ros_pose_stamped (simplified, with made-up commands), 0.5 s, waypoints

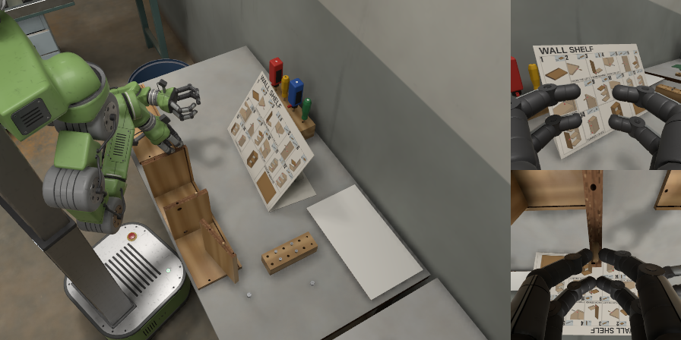R 323 -140 250, 39 -15 -91, 34 94 -1, 5, tips 18 -11 147, 18 11 147, -18 7 146, -18 -7 146. L 518 -50 220, 50 -86 0, -86 -50 0, 31, tips 18 23 131, 18 -23 130, -18 -23 131, -18 22 130. Base. Camera -176 -936 1389, 43 38 -82, 66 -75 0
right_pose: {position: {x: 0.3233, y: -0.1402, z: 0.2500}, orientation: {x: 0.170, y: 0.962, z: -0.042, w: 0.210}}
right_gripper: {position: 0.0055}
right_thumb: {thumb_x: 0.0185, thumb_y: -0.0106, thumb_z: 0.1474}
right_index: {index_x: 0.0184, index_y: 0.0109, index_z: 0.1474}
right_middle: {middle_x: -0.0184, middle_y: 0.0070, middle_z: 0.1461}
right_ring: {ring_x: -0.0184, ring_y: -0.0074, ring_z: 0.1463}
left_pose: {position: {x: 0.5179, y: -0.0497, z: 0.2203}, orientation: {x: 0.613, y: -0.353, z: 0.614, w: 0.351}}
left_gripper: {position: 0.0306}
left_thumb: {thumb_x: 0.0184, thumb_y: 0.0234, thumb_z: 0.1305}
left_index: {index_x: 0.0184, index_y: -0.0232, index_z: 0.1304}
left_middle: {middle_x: -0.0184, middle_y: -0.0229, middle_z: 0.1307}
left_ring: {ring_x: -0.0184, ring_y: 0.0223, ring_z: 0.1301}
base: {forward: 0.0000, left: 0.0000, turn_left: 0.000}

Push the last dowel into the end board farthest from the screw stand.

right_pose: {position: {x: 0.3196, y: -0.1391, z: 0.2476}, orientation: {x: 0.172, y: 0.972, z: -0.031, w: 0.157}}
right_gripper: {position: 0.0300}
right_thumb: {thumb_x: 0.0183, thumb_y: -0.0247, thumb_z: 0.1464}
right_index: {index_x: 0.0184, index_y: 0.0248, index_z: 0.1463}
right_middle: {middle_x: -0.0184, middle_y: 0.0233, middle_z: 0.1460}
right_ring: {ring_x: -0.0184, ring_y: -0.0237, ring_z: 0.1462}
left_pose: {position: {x: 0.5177, y: -0.0498, z: 0.2204}, orientation: {x: 0.613, y: -0.353, z: 0.614, w: 0.351}}
left_thumb: {thumb_x: 0.0184, thumb_y: 0.0231, thumb_z: 0.1312}
left_index: {index_x: 0.0184, index_y: -0.0233, index_z: 0.1303}
left_middle: {middle_x: -0.0184, middle_y: -0.0231, middle_z: 0.1309}
left_ring: {ring_x: -0.0184, ring_y: 0.0224, ring_z: 0.1300}
base: {forward: -0.0003, left: -0.0004, turn_left: 0.000}
